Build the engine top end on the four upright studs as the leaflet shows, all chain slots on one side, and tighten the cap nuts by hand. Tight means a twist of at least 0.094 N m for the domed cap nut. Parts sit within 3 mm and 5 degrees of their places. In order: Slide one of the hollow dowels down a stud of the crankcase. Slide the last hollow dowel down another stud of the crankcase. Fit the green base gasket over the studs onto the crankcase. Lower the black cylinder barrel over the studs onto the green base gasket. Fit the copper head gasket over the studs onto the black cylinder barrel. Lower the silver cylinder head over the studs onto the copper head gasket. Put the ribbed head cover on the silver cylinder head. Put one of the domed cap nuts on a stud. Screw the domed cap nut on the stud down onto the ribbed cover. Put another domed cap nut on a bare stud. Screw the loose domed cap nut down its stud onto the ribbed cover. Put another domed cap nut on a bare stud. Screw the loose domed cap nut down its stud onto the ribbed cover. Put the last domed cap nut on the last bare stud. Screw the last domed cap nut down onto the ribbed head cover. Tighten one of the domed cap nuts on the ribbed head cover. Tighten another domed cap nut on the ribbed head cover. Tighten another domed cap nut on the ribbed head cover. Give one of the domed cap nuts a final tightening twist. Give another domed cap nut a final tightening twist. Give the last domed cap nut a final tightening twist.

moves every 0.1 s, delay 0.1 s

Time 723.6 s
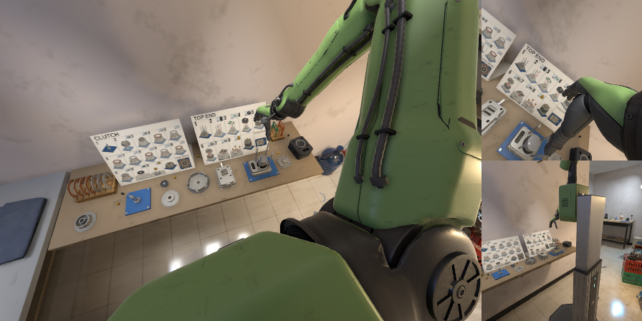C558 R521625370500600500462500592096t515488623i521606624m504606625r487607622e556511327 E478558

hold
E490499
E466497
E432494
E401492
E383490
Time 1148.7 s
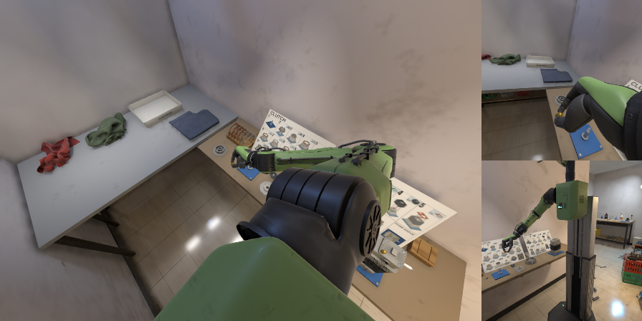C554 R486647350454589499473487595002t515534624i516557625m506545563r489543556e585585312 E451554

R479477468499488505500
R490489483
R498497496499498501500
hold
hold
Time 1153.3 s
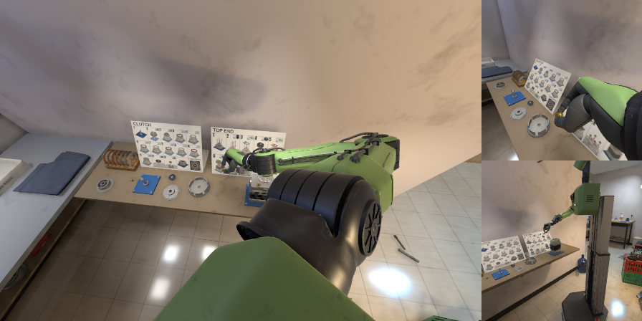C554 R481641341450586492463487592002t515534624i516557625m506545563r489543556e587582313 E451554

B500500471
Rt503513496i502488496r500501499 B500500483
R499500499
hold
hold
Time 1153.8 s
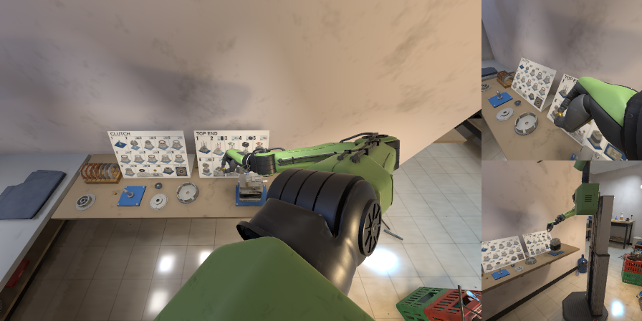C554 R481641341450586492463487592002t517535624i516557625m506545563r489543555e585582314 E451554

hold
R500500500
hold
hold
R518514504500501490500t500513496
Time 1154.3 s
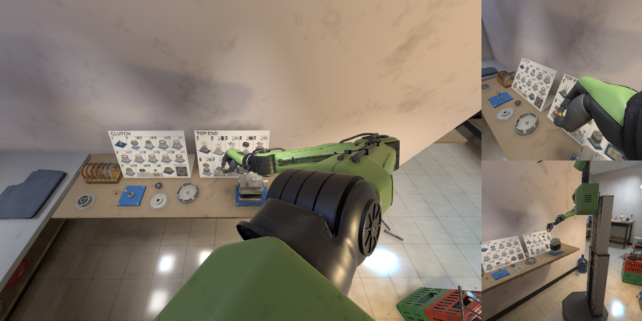C554 R481641341450586492463487592002t517535624i516557625m506545563r489544555e585582314 E451554

R538528508501502481500
R548532511501503478500
R549529514501503478500
R547524514502502480500
R542520513503502481500
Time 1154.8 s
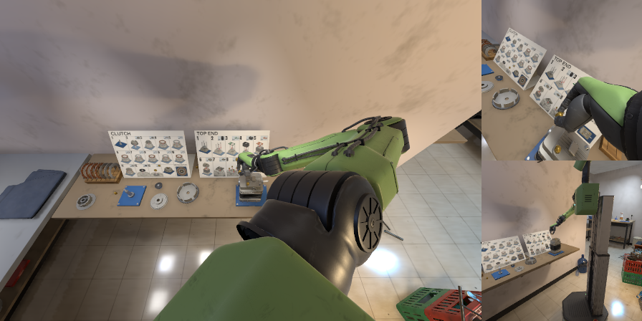C554 R503655347480598495464497593002t516535624i516558625m506545563r489544555e584568322 E451554

R535514511503502485500
R527508508502501488500
R518505506501500492500
R512503504501500494500
R507501502
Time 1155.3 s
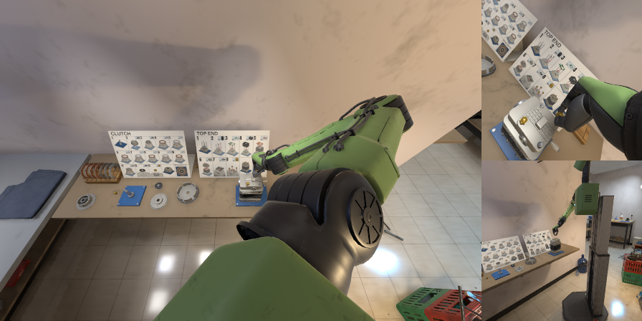C554 R518661352502600499465501594002t516535624i516558625m506545563r489544555e581562327 E451554

R503500501500500498500
R502500500
hold
hold
hold
hold
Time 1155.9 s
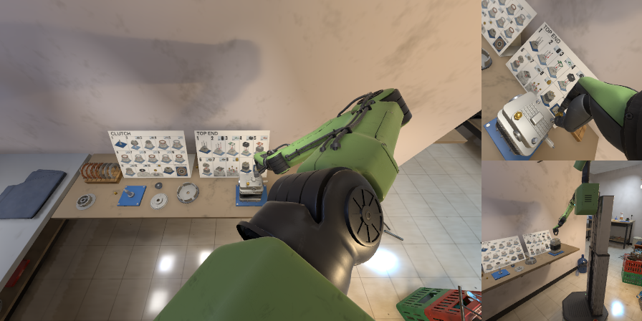C554 R520661352504600500465502594002t516535624i516558625m506545563r489544555e580561328 E451554

R501504501500501502500
R502508503500502504500
R502509502500501504500
R501507501500499503500
R500507501500497502500
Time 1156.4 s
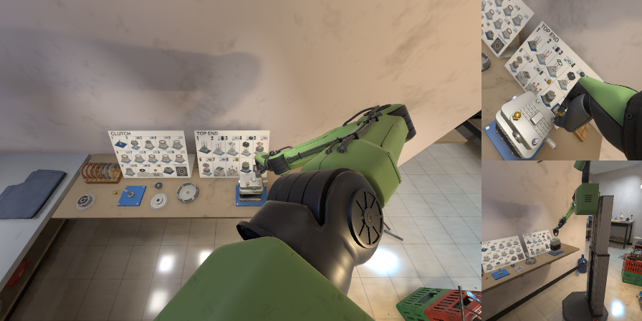C554 R521664353500600499466501594002t516535624i516558625m506545563r489544555e585568322 E451554

R499507501500497501500
R499504500500498501500
hold
hold
hold
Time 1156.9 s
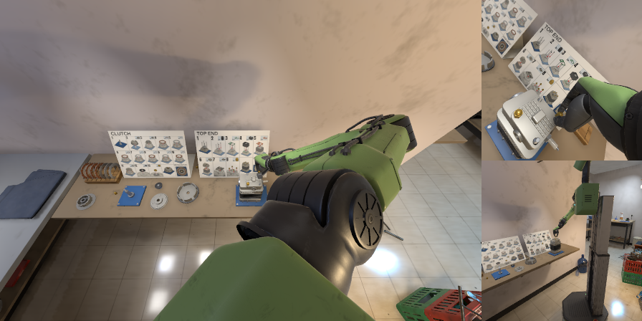C554 R521666353499600499463500593002t516535624i516558625m506545563r489544555e587570319 E451554

hold
R500502500
R500505500501499500500
R500505500
R500504499501500501500
R499504499
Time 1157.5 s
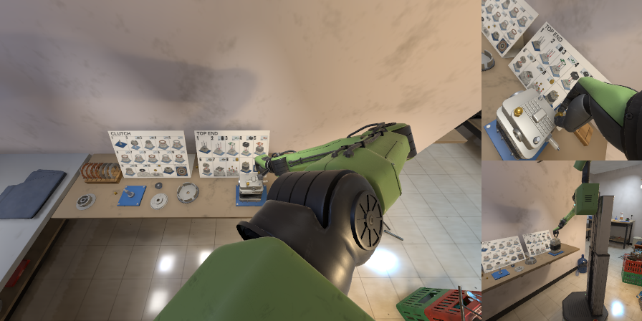C554 R521668353498600500463499593002t516535624i516558625m506545563r489544555e588575315 E451554

R499504500
hold
hold
hold
Rt501506498i501493498
R500502500t500501500i500501500
